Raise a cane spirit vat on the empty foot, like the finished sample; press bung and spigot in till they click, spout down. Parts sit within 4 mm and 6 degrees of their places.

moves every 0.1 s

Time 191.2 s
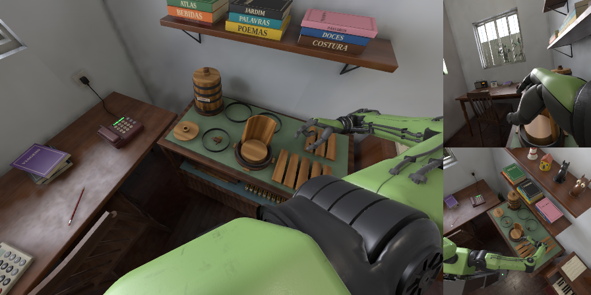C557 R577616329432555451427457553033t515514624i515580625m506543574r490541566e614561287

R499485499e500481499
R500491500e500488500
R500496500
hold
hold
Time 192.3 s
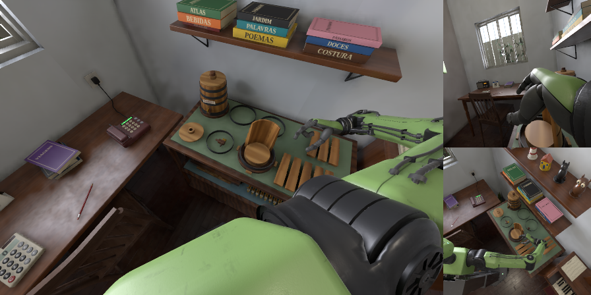C557 R577617329432555452428457554033t515514624i515580625m506543574r490541566e615560285

R497499501 B500500550
B500500546
B500500532
B500500513
R503500498
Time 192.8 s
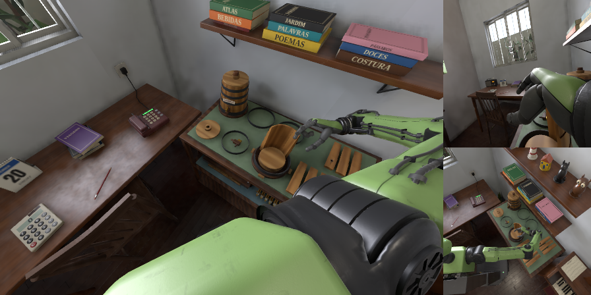C557 R577616329432555452427457554033t515514624i515580625m506543574r490541566e615560286

hold
R500500500
hold
hold
hold
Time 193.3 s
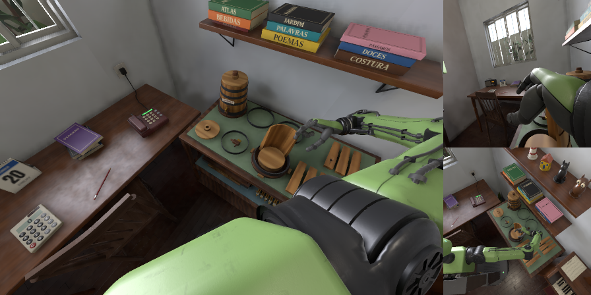C557 R577617329432555452427457554033t515514624i515580625m506543574r490541566e615560286

R501501499
R503507497503501499500
R507513496506502499500
R512520495509504497500
R516526494511506495500
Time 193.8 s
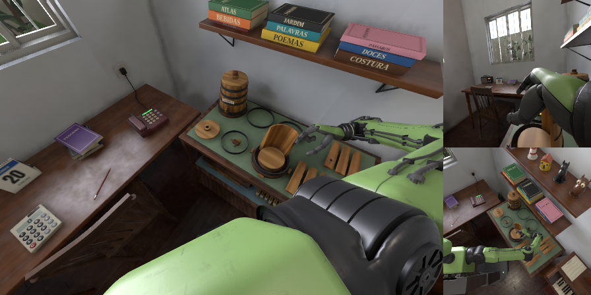C557 R581624327432562462428454552033t515514624i515580625m506543574r490541566e615562284

R520529494512507493500
R523530495513507492500
R525531496513507490500
R527531496512507488500
R529530494511507487500
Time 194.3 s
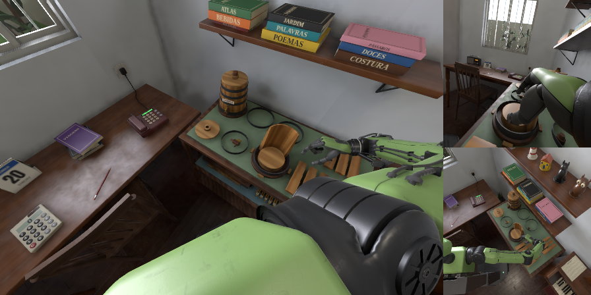C557 R595641326441580487427455551033t515514624i515580625m506543574r490541566e616567278

R531528493510506487500
R533527491510506486500
R534527489509505485500
R536526486508504484500
R538524484507504484500
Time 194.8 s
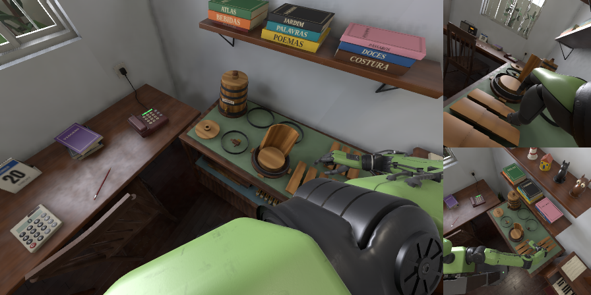C557 R615657320465593507421467552033t515514624i515580625m506543574r490541566e617571271

R539523481506504483500
R540521478506503483500
R539518476505502483500
R538517475503502483500
R535514475502501485500
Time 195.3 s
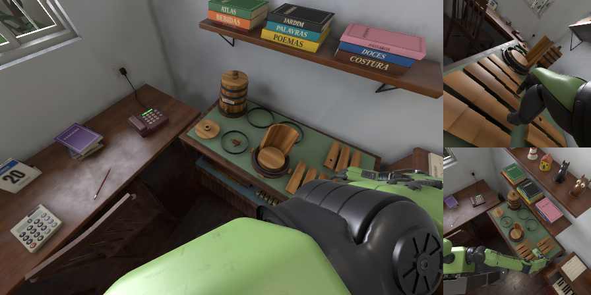C557 R637667307496599516417487554033t515514624i515580625m506543574r490541566e618574263

R532510477502501486500
R525507482501500489500
R516505487500500493500
R509503493500500496500
hold
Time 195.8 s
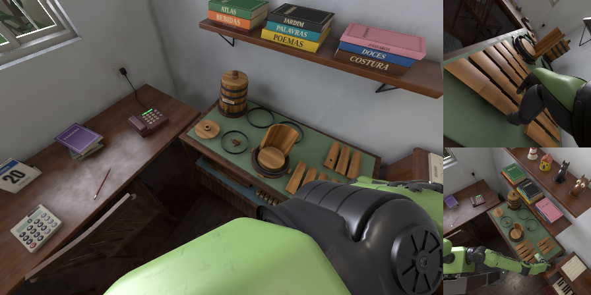C557 R648670300510598518416499554033t515514624i515580625m506543574r490541566e618575259

R500500500
hold
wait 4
R500504499500501499500t500502500i500498500
R500508499501502497500t500507500i500493500m500500499r500500499
R501511499503502497500t500502500i500498500m500500501
